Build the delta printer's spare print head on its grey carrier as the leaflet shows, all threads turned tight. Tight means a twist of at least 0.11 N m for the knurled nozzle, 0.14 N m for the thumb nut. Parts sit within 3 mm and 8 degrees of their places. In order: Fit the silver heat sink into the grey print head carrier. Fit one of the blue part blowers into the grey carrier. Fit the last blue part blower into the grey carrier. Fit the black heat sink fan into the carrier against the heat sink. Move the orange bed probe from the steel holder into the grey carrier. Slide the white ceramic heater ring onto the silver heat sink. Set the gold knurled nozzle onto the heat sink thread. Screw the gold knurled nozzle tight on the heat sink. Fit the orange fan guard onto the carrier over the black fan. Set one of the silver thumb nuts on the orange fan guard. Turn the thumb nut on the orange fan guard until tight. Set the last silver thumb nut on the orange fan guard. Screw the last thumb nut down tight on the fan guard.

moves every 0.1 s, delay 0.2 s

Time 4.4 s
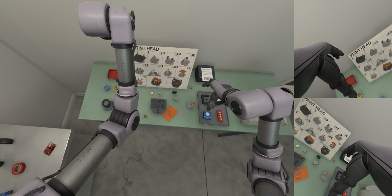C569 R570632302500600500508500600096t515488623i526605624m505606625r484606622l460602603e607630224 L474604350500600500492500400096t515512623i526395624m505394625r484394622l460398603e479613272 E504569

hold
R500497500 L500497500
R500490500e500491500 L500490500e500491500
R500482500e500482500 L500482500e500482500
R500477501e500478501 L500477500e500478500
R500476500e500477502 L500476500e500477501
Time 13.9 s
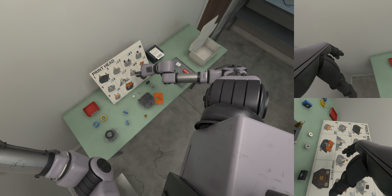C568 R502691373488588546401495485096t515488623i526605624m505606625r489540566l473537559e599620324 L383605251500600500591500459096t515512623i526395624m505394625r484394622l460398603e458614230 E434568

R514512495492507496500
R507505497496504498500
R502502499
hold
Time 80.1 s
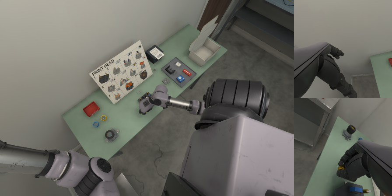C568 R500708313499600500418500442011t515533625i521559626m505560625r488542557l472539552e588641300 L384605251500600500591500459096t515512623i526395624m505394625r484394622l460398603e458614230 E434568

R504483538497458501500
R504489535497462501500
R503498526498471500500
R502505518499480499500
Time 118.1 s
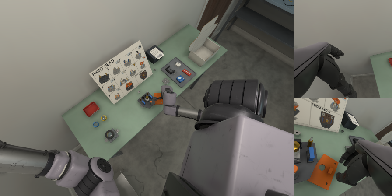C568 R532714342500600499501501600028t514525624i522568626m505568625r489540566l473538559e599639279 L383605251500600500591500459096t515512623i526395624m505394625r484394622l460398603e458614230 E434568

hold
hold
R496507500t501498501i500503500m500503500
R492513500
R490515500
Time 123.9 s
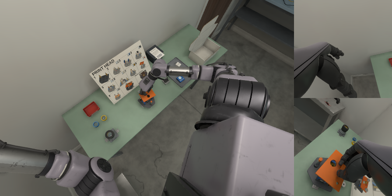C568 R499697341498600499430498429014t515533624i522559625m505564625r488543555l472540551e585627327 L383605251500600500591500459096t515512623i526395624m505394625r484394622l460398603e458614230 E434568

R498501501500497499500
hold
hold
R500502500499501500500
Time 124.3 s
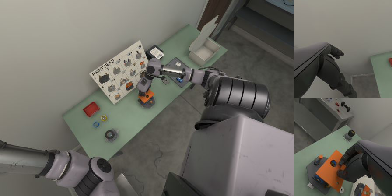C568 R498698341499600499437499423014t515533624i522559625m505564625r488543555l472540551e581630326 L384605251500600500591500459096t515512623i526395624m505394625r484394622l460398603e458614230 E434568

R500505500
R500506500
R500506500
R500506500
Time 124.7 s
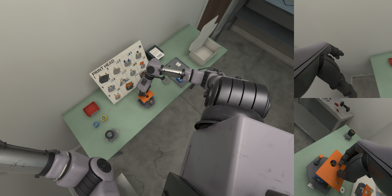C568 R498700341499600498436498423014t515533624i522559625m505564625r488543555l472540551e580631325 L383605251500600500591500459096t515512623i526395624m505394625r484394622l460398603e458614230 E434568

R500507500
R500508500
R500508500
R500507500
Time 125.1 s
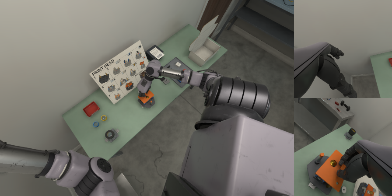C568 R498703341499600498436498423014t515533624i522559625m505564625r488543555l472540551e578633323 L383605251500600500591500459096t515512623i526395624m505394625r484394622l460398603e458614230 E434568

R500507500
R500507500
R500507500
R500507500
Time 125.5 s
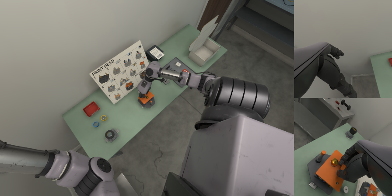C568 R498706341499600498436498423014t515533624i522559625m505564625r488543555l472540551e577635322 L383605251500600500591500459096t515512623i526395624m505394625r484394622l460398603e458614230 E434568

R500507499
hold
hold
R500500501
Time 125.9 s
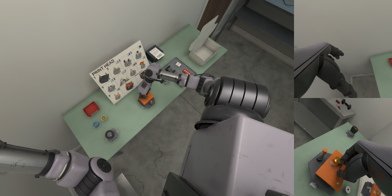C568 R498709340499600498436498423014t515533624i522559625m505564625r488543555l472540551e576636320 L383605251500600500591500459096t515512623i526395624m505394625r484394622l460398603e458614230 E434568

hold
Rt499507498i500499500m500493497
Rt500502499i500499500m500498499
R500501500t500499500i500501500m500501500
hold
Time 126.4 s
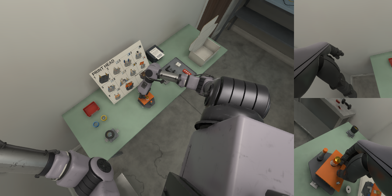C568 R498709341499600498436498423014t515533624i522559625m505564625r488543555l472540551e576636320 L383605251500600500591500459096t515512623i526395624m505394625r484394622l460398603e458614230 E434568

Ri500502500m500501500
Rt500499500i500502500m500501500
Rt500497500i500504500m500503500
Rt500494500i501506500m500505500r500499503l500499503
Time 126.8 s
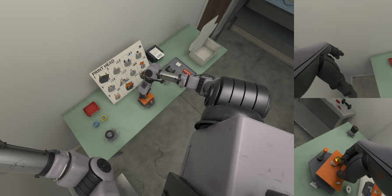C568 R498709341499600498436498423017t515531624i522561625m505567625r488543555l472540551e575637320 L383605251500600500591500459096t515512623i526395624m505394625r484394622l460398603e458614230 E434568

R499498501m500503500r500497506l501498505
R498492503i500504501m500501500r500497507l501498505
R494486506m500498500r500499506l500499505
R487491515500501499500r500500504l500500504
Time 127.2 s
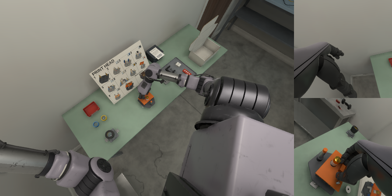C568 R498708341499600498436498423028t515526624i522567625m505570625r489540561l473538555e576636321 L383605251500600500591500459096t515512623i526395624m505394625r484394622l460398603e458614230 E434568

R479500523r500500503
R473510529501501500500
R473517531l500500501
R476518526502500499500
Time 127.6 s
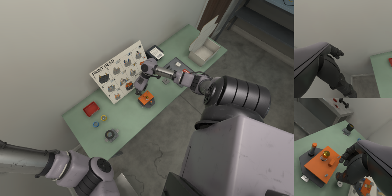C568 R490707351500600499435499424028t515526624i522568626m505568625r489540565l473538559e563638324 L383605251500600500591500459096t515512623i526395624m505394625r484394622l460398603e458614230 E434568

R480516521
R489510511
hold
hold
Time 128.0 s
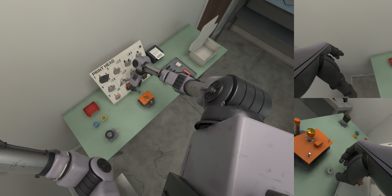C568 R482714360500600500435500424028t515526624i522568626m505568625r489540566l473538560e545638325 L383605251500600500591501459096t515512623i526395624m505394625r484394622l460398603e459614230 E434568

hold
R503507498t500498500i500502500m500501500
R506514496t500497500i500503500m500503500
R507517494
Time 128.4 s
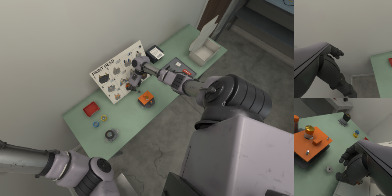C568 R482715360500600500435501424028t515525624i522568626m505569625r489540566l473538560e545638324 L383605251500600500591500459096t515512623i526395624m505394625r484394622l460398603e458614230 E434568

R505516496
R505515496
R504512496
R504509497
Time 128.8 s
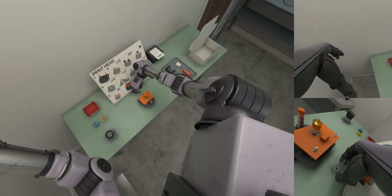C568 R485722357500600500435500424033t515523624i523571626m505571625r489540566l473538560e544639322 L383605251500600500591500459096t515512623i526395624m505394625r484394622l460398603e458614230 E434568

R502506499
R501503500
R500501500
hold
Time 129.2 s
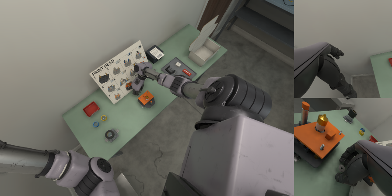C568 R486725357500600500435501424034t515523624i523571626m505571625r489540566l473538560e543640322 L383605251500600500591500459096t515512623i526395624m505394625r484394622l460398603e458614230 E434568

hold
Rt500502500i500497500m500498500
Rt500505500i499494500m500495500
Rt500505500i499494500m500495500
Rt500504500i499493500m500495500
Rt500504500i499493500m500495500
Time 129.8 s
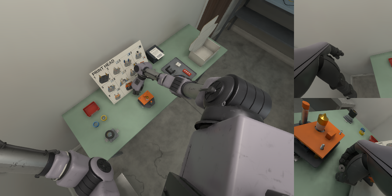C568 R486725357501600500435501424025t515527624i522566626m505567625r489540566l473538560e543640322 L383605251500600500591500459096t515512623i526395624m505394625r484394622l460398603e458614230 E434568

Rt500504500i499493499m500495500
Rt500504500i499493499m500495500
Rt500499500i500498499m500495500
Rm500495500
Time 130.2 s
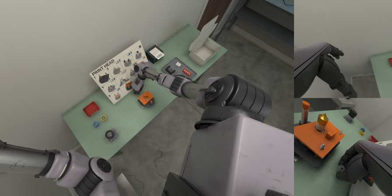C568 R486725357501600500435501424017t515529625i522560626m505561626r489540566l473538560e543640322 L383605251500600500591500459096t515512623i526395624m505394625r484394622l460398603e458614230 E434568

Rt500505499i500497499m500499499
Rt501511498i500495499m500499499r500500499l500500499
Rr500500497l500500497
R500499500m500497499
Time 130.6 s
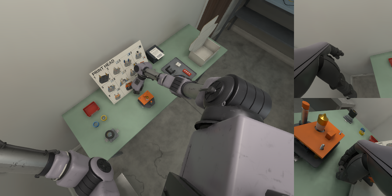C568 R486725357501600500435501424016t515529625i521559626m505560626r489540566l473538559e543640322 L383605251500600500591500459096t515512623i526395624m505394625r484394622l460398603e458614230 E434568

R500495500t501509498i500494498m500496498r500500497
R500491500r500500497l500500498
R500487500l500500498
R500484500r500500497l500500498
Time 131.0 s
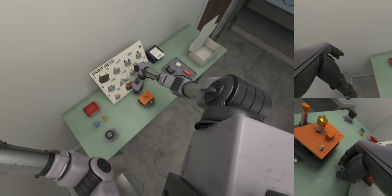C568 R486723357501600500435501424014t515530625i521559626m505560625r489540562l473538556e545640322 L384605251500600500591500459096t515512623i526395624m505394625r484394622l460398603e458614230 E434568

R500485500l500500498
R500488500r500501497l500501498
R500492500
hold
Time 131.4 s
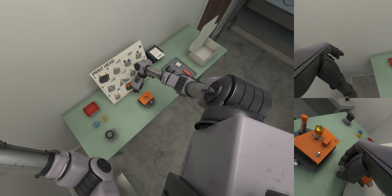C568 R486717357501600501435501424014t515530625i521559626m505560625r489540558l473538554e550640323 L383605251500600500591500459096t515512623i526395624m505394625r484394622l460398603e458614230 E434568

Rr500501499l500501498
hold
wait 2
R501488497500497500500
R502477491500493501500
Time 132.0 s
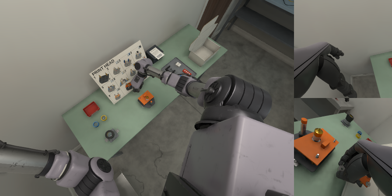C568 R486716357501600500435501424014t515530625i521559626m505560625r488542557l472539551e551639323 L383605251500600500591500459096t515512623i526395624m505394625r484394622l460398603e458614230 E434568

R504473482499484501500
R505475472499476500500t501510497r500501500l500501500
R505481467499472500500t501512497i499493498m500496498r500501499
R506489467498472500500t501513496m500495498
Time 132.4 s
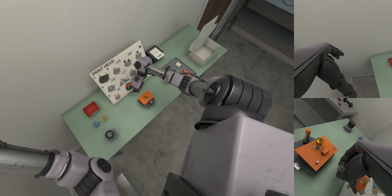C568 R487707351499600500449500414014t515530625i521559626m505560625r488542557l472539551e556639322 L384605251500600500591500459096t515512623i526395624m505394625r484394622l460398603e458614230 E434568

R504497472498476500500
R502503480499483500500
R501503490499491499500t501510497
R501501497t500508498i500494498m500496498
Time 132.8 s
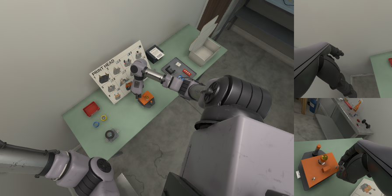C568 R489703338499600499484499401014t515531624i521559626m505560625r488543556l472540551e553643316 L383605251500600500591500459096t515512623i526395624m505394625r484394622l460398603e458614230 E434568

hold
hold
R500503500t501509498
R500505500
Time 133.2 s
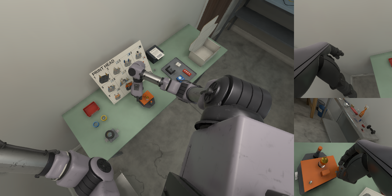C568 R489704336500600498489498401014t515530624i521559626m505560625r488543556l472540551e552644316 L384605251500600500591500459096t515512623i526395624m505394625r484394622l460398603e458614230 E434568

R500506500
R500506500
R500507500
R500507500
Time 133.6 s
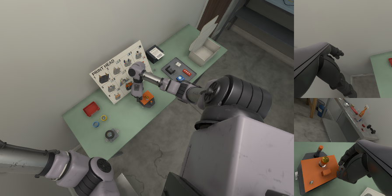C568 R489706336500600498489498401014t515530625i521559626m505560625r488543556l472540551e551644315 L383605251500600500591500459096t515512623i526395624m505394625r484394622l460398603e458614230 E434568

R500505500
hold
hold
R500499500
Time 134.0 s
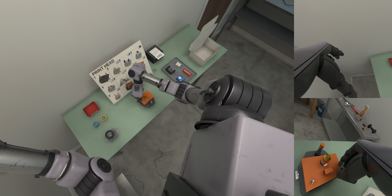C568 R489708336500600498489498401014t515530625i521559626m505560625r488543556l472540551e550644314 L383605251500600500591500459096t515512623i526395624m505394625r484394622l460398603e458614230 E434568

Rt501511497r500500501
R500501500t502513496i499493498m500495498
R500502500500504500500t502515496i499492498m500494498
R499502500501524500500t502513496m500495498
R499502499501545500500t502514496i499491497m500494498r500500499
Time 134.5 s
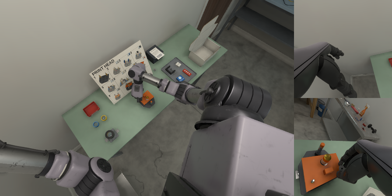C568 R489709336500600498487498401014t515531624i521559626m505560625r488543556l472540551e550644314 L383605251500600500591500459096t515512623i526395624m505394625r484394622l460398603e458614230 E434568

R500502499500554501500t501516495i499490496m500494497
R499502499500557501500t501517495i499489496m500493497
R499502500500558501500
R499502500500558501500
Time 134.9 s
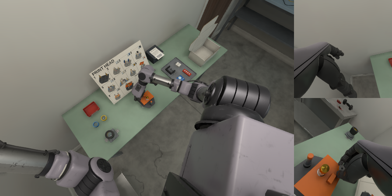C568 R489709336500600499424500435013t515531624i521559626m505559625r488543556l472540551e572642313 L384605251500600500591500459096t515512623i526395624m505394625r484394622l460398603e458614230 E434568

R499502500500557501500
R499502501501556501500
R499502501501556500500
R500501501501556500500
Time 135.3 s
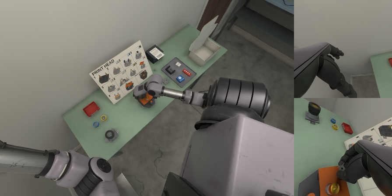C568 R488709336499600499401499516013t515531624i521558626m505559625r488543556l472540551e582645295 L384605251500600500591500459096t515512623i526395624m505394625r484394622l460398603e458614230 E434568

R500502501501557500500
R500502501502557499500
R500502501501557499500
R500501501501553499500
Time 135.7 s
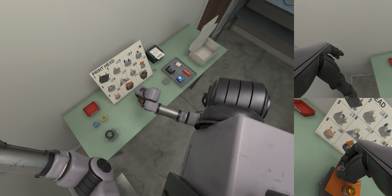C568 R488709337499600500446499584013t515530624i521558626m505559625r488543556l472540551e570651272 L384605251500600500591500459096t515512623i526395624m505394625r484394622l460398603e458614230 E434568

R500501501501533499500
R500501500501512499500
R501501500
hold
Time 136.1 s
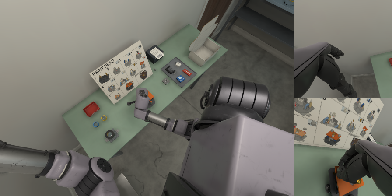C568 R488709337500600501493499600013t514530624i521558626m505559625r488543556l472540551e558653267 L384605251500600500591500459096t515512623i526395624m505394625r484394622l460398603e459614230 E434568

R501501500500501500500t502512497i500494498m500496499
R501500500499503500500t501504499i500498499m500499499
R501500499498505500500t500499500i500501500m500501500
R501500499499505500500
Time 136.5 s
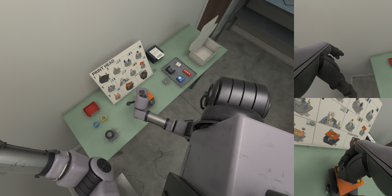C568 R488709337500600501495499600014t514530624i521559626m505560625r488543556l472540551e558653267 L383605251500600500591500459096t515512623i526395624m505394625r484394622l460398603e458614230 E434568

Rt500499500
R501500500500501499500t500499500i500500499m500501500
R501499500500498500500t500497500i500502500m500503500
R501497499500480500500t500495500i501507500m500506500r500499503l500499502
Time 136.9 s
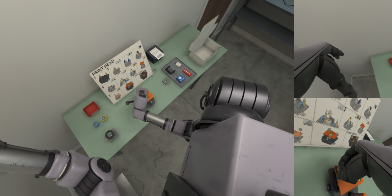C568 R488708337500600500500500600018t514528624i522561626m505562625r488543556l472540551e557653267 L383605251500600500591500459096t515512623i526395624m505394625r484394622l460398603e458614230 E434568

R501495499500460500500t501496500i501509499r500499505l500499504
R501495500500451500500t501499500i501506499r500499505l500499504
R500496501500450500500t501501500i500502500r500499506l500499505
R500497500500449501500r500499505
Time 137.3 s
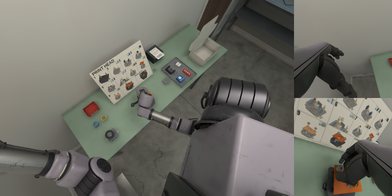C568 R489707336501600500453501588029t515524624i522569625m505567625r488542560l473539555e568652271 L384605251500600500591500459096t515512623i526395624m505394625r484394622l460398603e458614230 E434568

R500498500499449501500i500499500r500499504l500499503
R500499500499450500500l500499502
R500499500499450501500
R500499500499449501500r500500501
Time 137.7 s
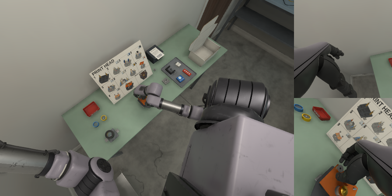C568 R489707336501600500405501532027t515525624i522568625m505568625r489540565l473538559e581647290 L383605251500600500591500459096t515512623i526395624m505394625r484394622l460398603e458614230 E434568

R500499501499449501500
R500499500499449501500
R500499500499449500500
R500500501499449500500
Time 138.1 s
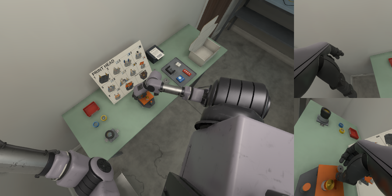C568 R489707336501600501409501458027t515525624i522568625m505568625r489540566l473538559e579641310 L383605251500600500591500459096t515512623i526395624m505394625r484394622l460398603e458614230 E434568

R499502501499450500500
R500505501499449500500
R499505500499452500500
R499502499499470499500
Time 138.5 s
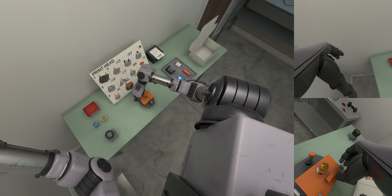C568 R489708337500600501463501407027t515526624i522568625m505568625r489540566l473538559e559644315 L384605251500600500591500459096t515512623i526395624m505394625r484394622l460398603e458614230 E434568

hold
R501500500500498499500
hold
Rt500502500i500499500m500498500
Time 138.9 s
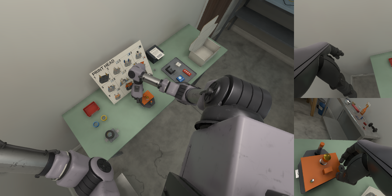C568 R489709336500600500489500401027t515526624i522568625m505568625r489540566l473538559e550645314 L384605251500600500591500459096t515512623i526395624m505394625r484394622l460398603e458614230 E434568

Rt500505500i500496500m500495500
Rt500505500m500495500
Rt500505500i500496500m500495500
Rt500499500i500496500m500495500
Rt500499500i500496500m500495500
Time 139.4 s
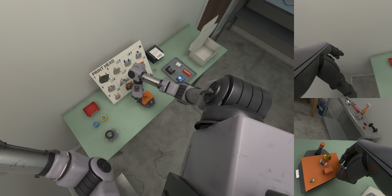C568 R489708336500600500489500401020t515529625i522565625m505563625r489540566l473538559e550645314 L383605251500600500591500459096t515512623i526395624m505394625r484394622l460398603e458614230 E434568

Ri500496500m500499499
Ri500496500
Rt500502499i500499500m500498499
Rt500509498i500498499m500495499r500500499l500500499
Rt501515496i500495498m500492498r500500497l500500497
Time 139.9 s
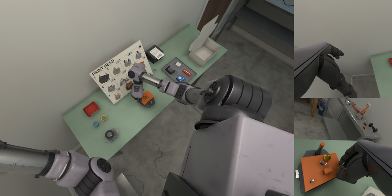C568 R489708336500600500489500401016t515529624i522561625m505560625r489540566l473538559e550645313 L383605251500600500591500459096t515512623i526395624m505394625r484394622l460398603e458614230 E434568

Rt501516496i499493498m500492497
R500500500500504500500t501512497i500494498m500493497r500500497
R500500500500524500500r500500497l500500498
R500500500501545500500l500500498
R500500500501554500500t502513496r500500497l500500498
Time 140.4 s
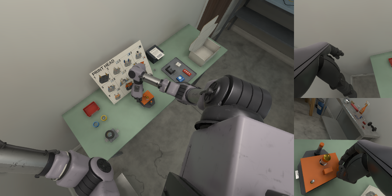C568 R489709336501600500474500404014t515530624i522560625m505559625r489540562l473538556e555644314 L383605251500600500591500459096t515512623i526395624m505394625r484394622l460398603e458614230 E434568

R500500500500556501500t502514496i499493498m500492497l500501498
R500500500500557501500t502516495m500491496r500501497l500501498
R500501500500556501500t502517495i499492497r500501497l500501498
R500501500500556501500t502516495l500501498
